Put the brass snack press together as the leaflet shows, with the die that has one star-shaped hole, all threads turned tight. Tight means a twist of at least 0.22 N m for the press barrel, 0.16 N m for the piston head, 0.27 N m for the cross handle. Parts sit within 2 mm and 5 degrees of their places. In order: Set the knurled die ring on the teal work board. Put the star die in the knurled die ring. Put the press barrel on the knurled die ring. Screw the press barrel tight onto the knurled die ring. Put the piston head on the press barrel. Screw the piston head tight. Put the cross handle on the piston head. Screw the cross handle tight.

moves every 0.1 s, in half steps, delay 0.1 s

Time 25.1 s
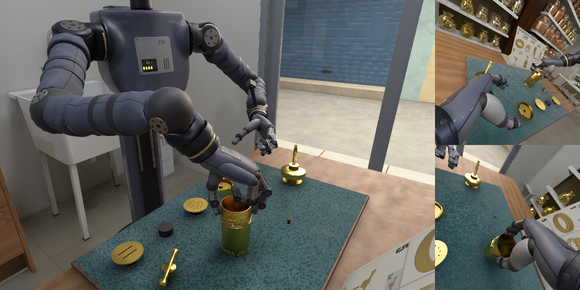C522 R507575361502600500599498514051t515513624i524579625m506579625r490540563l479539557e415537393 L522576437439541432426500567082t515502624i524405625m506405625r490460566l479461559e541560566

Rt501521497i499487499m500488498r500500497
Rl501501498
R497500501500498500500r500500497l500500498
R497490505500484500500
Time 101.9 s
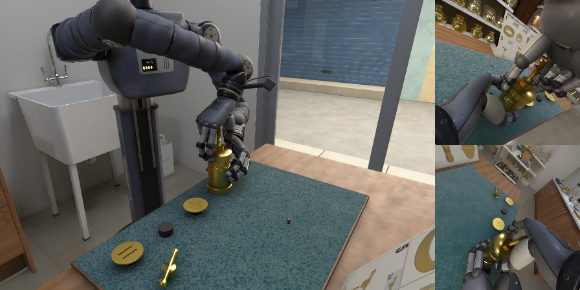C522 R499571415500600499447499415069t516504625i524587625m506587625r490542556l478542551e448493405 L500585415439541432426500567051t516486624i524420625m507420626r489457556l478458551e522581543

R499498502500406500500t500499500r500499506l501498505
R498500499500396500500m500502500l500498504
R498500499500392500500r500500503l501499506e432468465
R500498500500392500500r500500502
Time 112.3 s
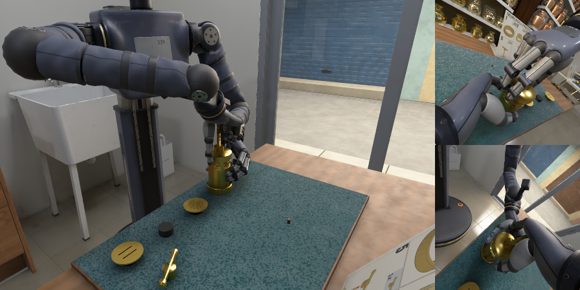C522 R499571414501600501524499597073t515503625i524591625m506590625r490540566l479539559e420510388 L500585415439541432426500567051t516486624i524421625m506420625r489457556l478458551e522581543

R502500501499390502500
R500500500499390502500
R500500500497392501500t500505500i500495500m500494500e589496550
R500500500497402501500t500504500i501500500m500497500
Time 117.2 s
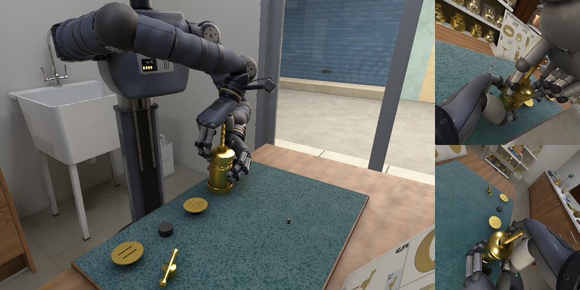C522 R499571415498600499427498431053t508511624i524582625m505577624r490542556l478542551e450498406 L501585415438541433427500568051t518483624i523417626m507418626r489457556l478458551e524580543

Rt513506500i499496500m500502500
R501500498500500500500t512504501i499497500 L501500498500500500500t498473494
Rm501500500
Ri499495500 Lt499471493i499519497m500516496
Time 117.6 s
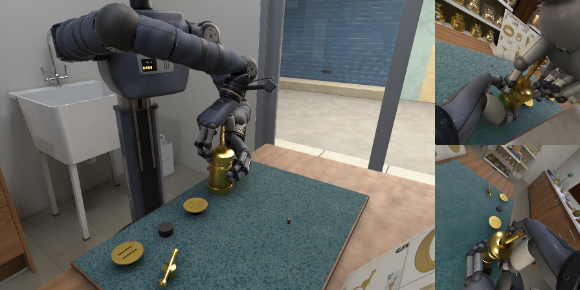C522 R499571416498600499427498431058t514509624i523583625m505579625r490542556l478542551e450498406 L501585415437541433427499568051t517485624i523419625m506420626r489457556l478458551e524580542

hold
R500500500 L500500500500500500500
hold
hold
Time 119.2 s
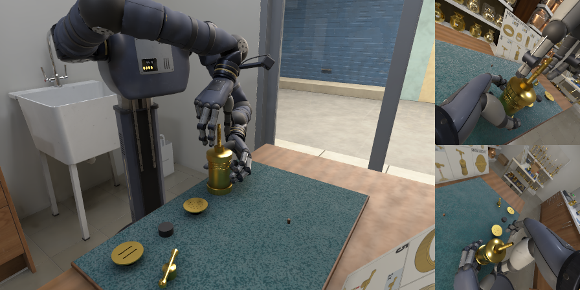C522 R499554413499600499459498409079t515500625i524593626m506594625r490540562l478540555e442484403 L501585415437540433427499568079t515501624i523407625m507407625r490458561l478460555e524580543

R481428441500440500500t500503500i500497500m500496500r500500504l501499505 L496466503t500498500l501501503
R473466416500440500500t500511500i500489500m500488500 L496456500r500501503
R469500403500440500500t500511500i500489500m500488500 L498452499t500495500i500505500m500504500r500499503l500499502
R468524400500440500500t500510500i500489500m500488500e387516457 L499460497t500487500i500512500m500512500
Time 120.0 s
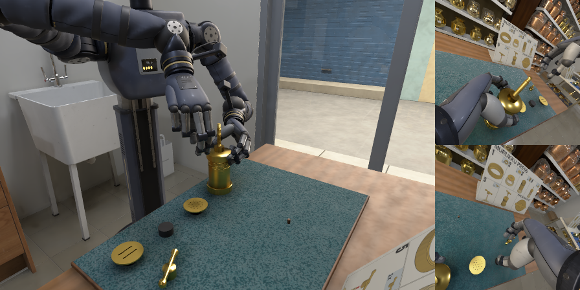C522 R487554376500600499548499412042t515518625i524575626m506576625r490540566l479539560e397487387 L500573415438541433426500568062t514492624i523414625m506414625r490459566l479461559e525579540

R473556412501440498500t500503499i500497499l500500499e429542493 Lt504470495i499515499m500514497
R475556417500442500500t500502500i500500499l500501500e450536497 Li499515499r500500497l501500497
R477556423500446500500i500501500e472534497 Lt504469494i499518498m500515497r500500497
R478554430501450498500e484538496 Li499519498l500500498
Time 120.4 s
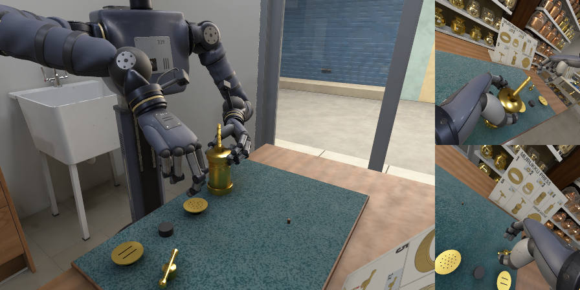C522 R482566358500600500581500441039t515520625i524573625m506574625r490540566l479539560e386495386 L500573415438541433426500568058t514489624i524415625m505418625r491460562l479461555e525579540

R481552436499454497500e493542496 Lm501512498r500500497l500500498
R483550442499458497500e500560496 Lt503471495i498518498l500500498
R485550450499460497500e505574498 Lt503472495i498517498m501510498r499500497l500499498
R486552461498462499500 L499500502t503474496i498516499
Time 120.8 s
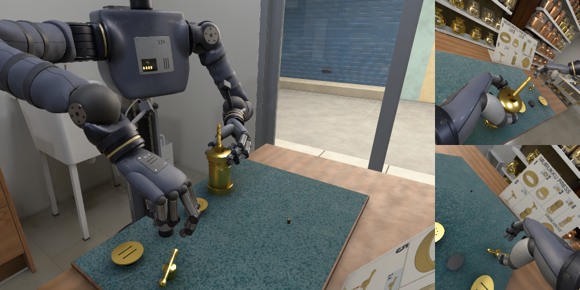C522 R478577345501600500595499470039t515520625i524574625m506574625r490540566l479540560e386507386 L500573415438541433426500568058t514490624i524415625m505418625r490460559l479460553e525579540

R491544478498470499500 L499502502t503475496m501509498r500499498l500499499
R497530492498480499500 Li499515499l500499499
R501514498498490499500 L499502502t503476497r500499499
R500504500 L499502502r499499499l500499499
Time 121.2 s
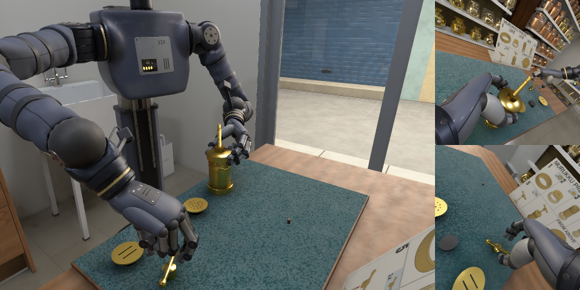C522 R477584342502600500599498485039t515520625i524574625m506574625r490540566l479540560e388515386 L500573415438541433426500568059t515489624i524414625m505418625r490459557l478459551e525579540

R499500502 Lt502475496
hold
Lt502473495i498517498m501510498r500498499
Lt502472495i498518498m501511498
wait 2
R500514500 Lt501473495
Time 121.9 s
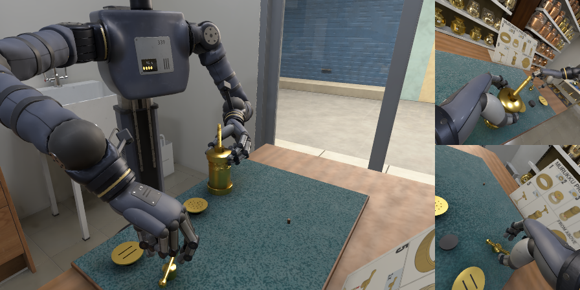C522 R477584342502600500599498485039t515520625i524574625m506574625r490540566l479540560e388515386 L500573415438541433426500568058t516489624i524415625m506418625r490457556l478458551e525579540

R500530500
R500540500
R500538500t500505500i500496500m500496500
R500530500t500513500i500488500m500488500 Lt501474496i498517498m501510498
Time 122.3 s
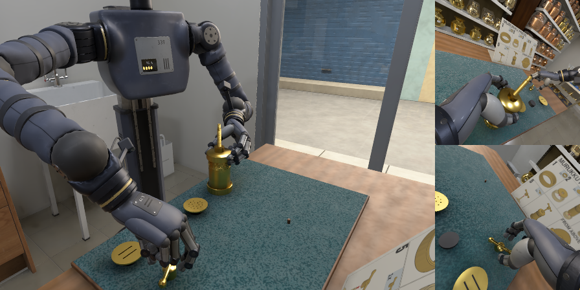C522 R477590342502600500599498485039t515520625i524574625m506574625r490540566l479540560e390519386 L500573416438541433426500568058t515489624i524415625m506418625r490457556l478458551e525579540

R500520500t500513500i500488500m500488500
Rt500503500i500497500m500498500
R499502502t501506498i500497499m500499499r500500499l500500499
Rt501513496i499495498m500497498r500500497l500500497 Lt501475497i498516499m501509499
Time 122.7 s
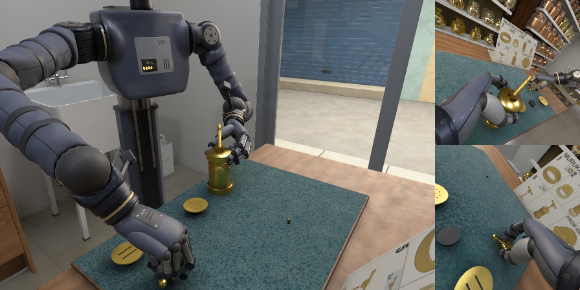C522 R477594342502600500599498485021t515529625i524565626m506564625r490540566l479540560e390521386 L500573416438541433426500568058t515490624i524415625m506418625r490457556l478458551e525579540

Rt502517494i499492497m500493497
Rt502514495i499491497r500500497l501500497
Rt502514495i498489497m500494498r500500497 Lt501474496m501509498
Rt502514496l501501498 Lt501473495i497517498m501510497
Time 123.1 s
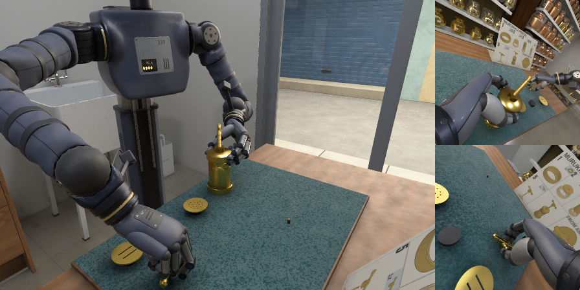C522 R477594342502600500599498485015t515533623i524565625m506562624r490540562l479540556e390521386 L500573416438541433426500568059t516490625i524415625m506418625r490457556l478458551e525579540

Rr500500497l500500498 Lt501472495i497518499m501511498
R500496500l500500498 Lt501471495i498518498
R502480505500498500500t502509497i499493498m500498499r500501497l500500498
R505458516500496500500l500501498
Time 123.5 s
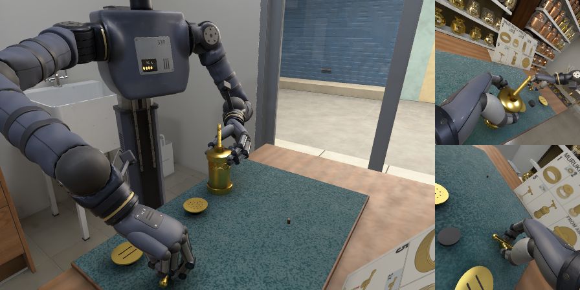C522 R477593342502600500599498486015t515532624i524564625m506561624r490540559l479540554e390520386 L500573416438541433426500568058t516489625i524415625m506418625r490457556l478458551e525579540

R511434535500494500500l500501498e485454494
R515420555502492501500t502511497m500497499r499501499
R522416567500492500500t502513497i499492498m500496499l500501499
R522424575500492500500t502514496i499491497r500501499 Lt500472495m501510498
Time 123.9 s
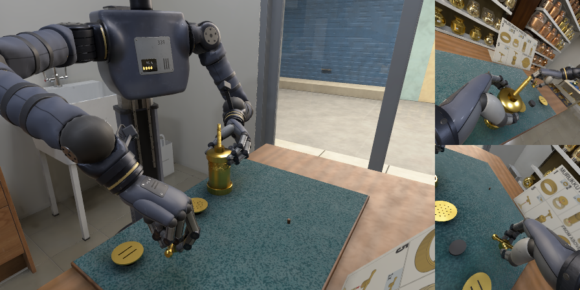C522 R480579351502600500600498491016t515532624i524564625m506562624r490542557l478541551e386510386 L500573416438541433426500568058t516489625i524415625m506418625r490457556l478458551e525579540

R523428577502490501500t502515495i498490497m500495498r500501499
R524432580502490501500r500501499e495456502
R525434583500492500500
R526436585500492500500
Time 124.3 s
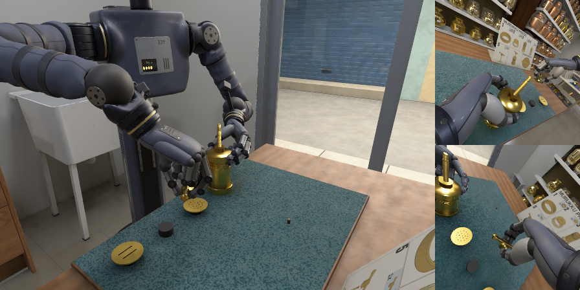C522 R485564368502600500600498497015t515532624i524564625m506561624r490543556l478542551e384501386 L500573416438541433426500568058t515490625i524415625m506418625r490457556l478458551e525578540

R526440585502490501500
R528442586502490501500
R528446591500490500500e525460504
R528448593500492500500 L500500500
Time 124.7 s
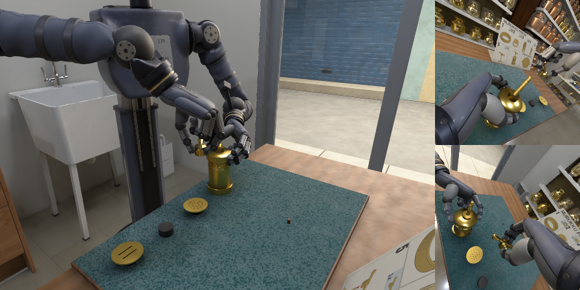C522 R491551387501600500600499504015t515532624i524564625m506561624r490543556l478542551e388493386 L500573416438541433426500568058t515490625i524415625m506418625r490457556l478458551e525579540

R528454593500492500500
R529464592502492501500
R524482580502492501500
R519500564500494500500e531482505
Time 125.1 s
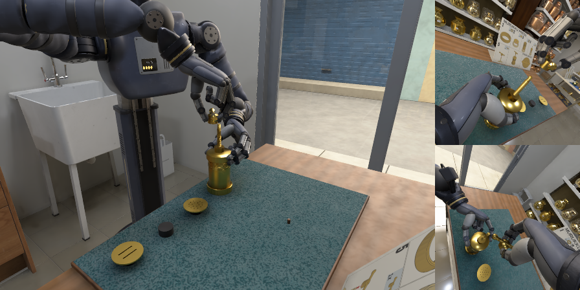C522 R498542407501600500599499510015t515532624i524564625m506561624r490543556l478542551e396487387 L500573416438541433426500568058t515490625i524415625m506418625r490457556l478458551e525579540

R511512539501496498500
R504518518
hold
R500504500500498500500
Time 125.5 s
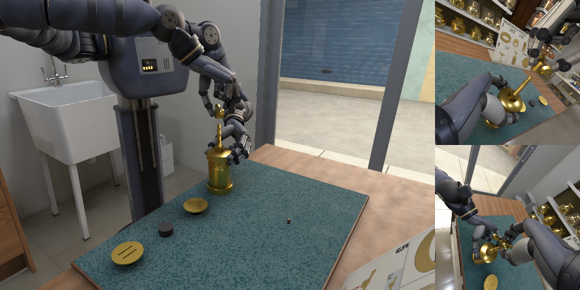C522 R500545415501600500599499513015t515532624i524564625m506561624r490543556l478542551e399487387 L500573416438541433426500568058t515490625i524415625m506418625r490457556l478458551e525579540

hold
hold
hold
R499500497t502514496
R498502495
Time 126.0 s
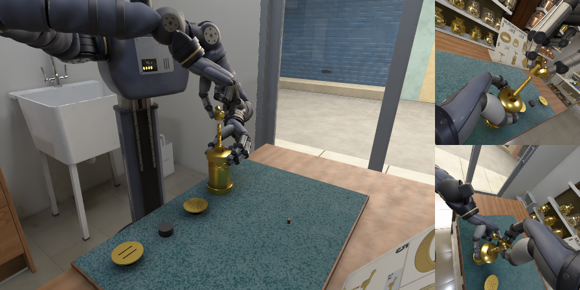C522 R500545415501600500599499513015t515532624i524564625m506561624r490543556l478542551e399487387 L500573416438541433426500568058t515490625i524415625m506418625r490457556l478458551e525579540

R498506495
R499508497
R500508500
R499508502
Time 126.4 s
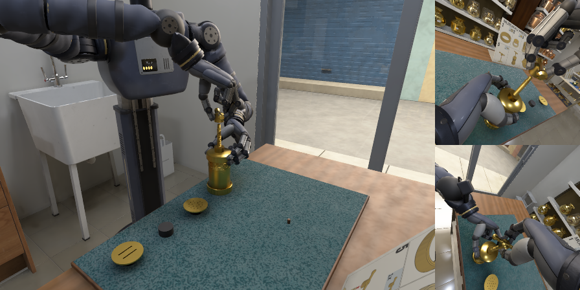C522 R500547414502600500599498513015t515532624i524564625m506561624r490543556l478542551e399488387 L500573416438541433426500568058t515490625i524415625m506418625r490457556l478458551e525579540

R499508502
R500508500
R500508500
R500506500
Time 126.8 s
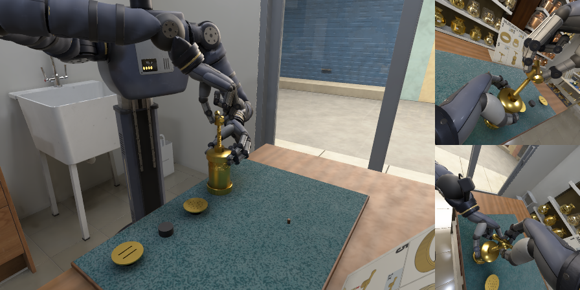C522 R500549414501600500599499513015t515532624i524564625m506561624r490543556l478542551e399489387 L500573416438541433426500568058t515490625i524415625m506418625r490457556l478458551e525579540

R500504500
Lt500473495i497517498m502510498
hold
R500502500
hold
R500502500500508500500 L500502500t500470494i497519498m501511498
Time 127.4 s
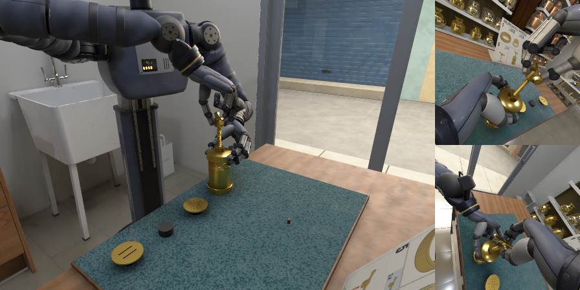C522 R500549414502600500599498513015t515532624i524564625m506561624r490543556l478542551e399489387 L500573416438541433426500568058t515490624i524415625m507418625r490457556l478458551e525579540

R500502500500520500500 L500506500498500499500t500469494
R500504500500538500500 L500508500
R500504500499558502500 L500512500m501512498
R500502500499570502500t505514496m499494498e531472509 L500514500
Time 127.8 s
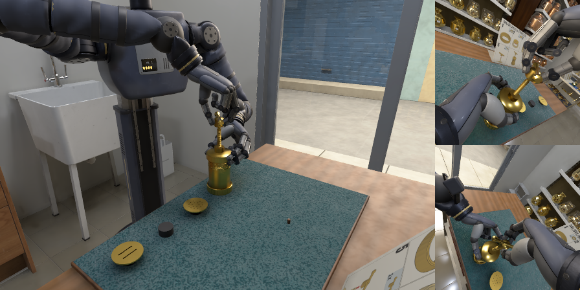C522 R499549414501600500599499486015t513532624i524564625m507562624r490543556l478542551e401486388 L500574416438540432426501568058t516489624i523415625m507418625r490457556l478458551e525579541

R501502498500574500500 L500514500
R501502498500566500500 L500514500
R503502499500550500500
R502500501498530499500t503507498i499496499m500499499
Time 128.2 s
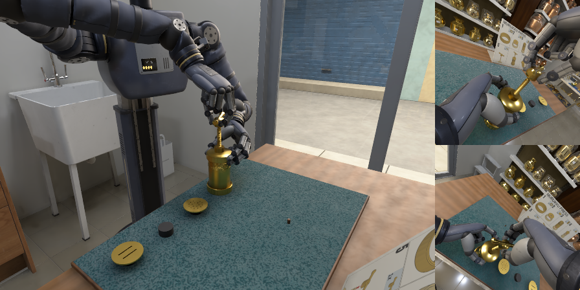C522 R499549414501600500582499443014t513532624i524563625m506559623r490543556l478542551e409483389 L500574416438540432426501568058t517489624i523414625m507418625r490457556l478458551e525579541

R500496504t500501500i500501500m500501500 Lt497469494i498520498
R500494504499504502500t500499500i500502500m500502500
R500492504t501497500i500502500m500502500e503488504
R498488504t501496500i500503500m500503500e498486504
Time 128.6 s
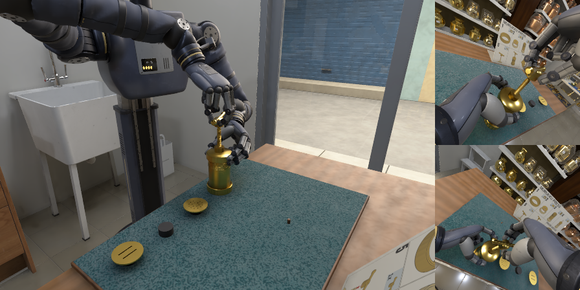C522 R499549415501600499578498438019t512530624i524566625m506563624r490543556l478542551e411482390 L500574416438540432426501568058t517489624i524415625m508418625r490457556l478458551e525579541

R499490502t501491500i500507500m500507500r500499502l500499501e496488503
R504494502500498500500t501484501i500517500m500516500r500497503l501497503
R508498506t502478500i500522500m501525500r500498506l500499504 Lt496469494m500511498
R520500510500496500500t502481500r500499504l500499503
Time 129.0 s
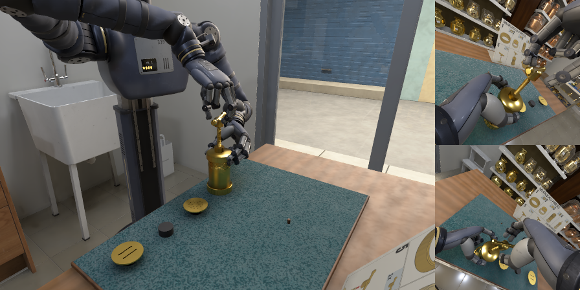C522 R500547416501600499579498439053t514514625i524583626m506581625r490540560l478540554e411480391 L500574416438540432426501568058t517489624i524414625m508418625r490457556l478458551e525580541

R533502510500492500500m500510500
R543502504502492501500r500500502l500500503
R547500493502492501500
R544500480500490500500r500500502l500501503
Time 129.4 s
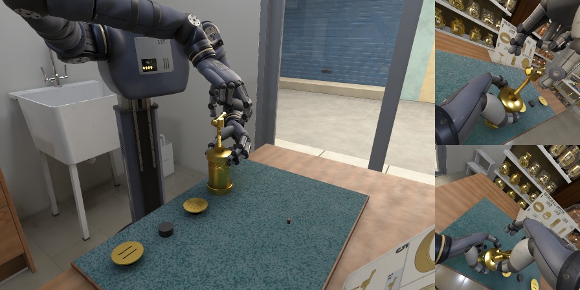C522 R508547416501600499582499443073t515502624i524591625m506591625r490540563l478540557e418481392 L500574416438540432426501568058t517489624i524414625m508418625r490457556l478458551e525580541

R536500469499490497500r500500502l501500502
R526500459499490497500t500503500r500500502 Lt495469494
R513500453500490500500t499505501r500500502e485502494
R497502453500492500500t496506501l500499501
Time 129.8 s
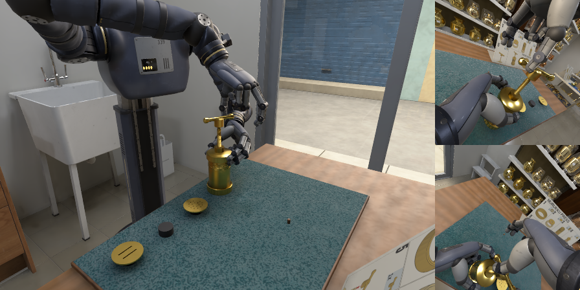C522 R514547409501600499587499450076t520499624i524591625m506591625r490540565l479540559e418483391 L500574416438540432426501568058t517489624i524414625m508418625r490457556l478458551e525580541

R484500458500492500500t494506500
R472502467500490500500t491505500
R464504479498490499500t489502499 L502514501
R462504499500488500500t489498499
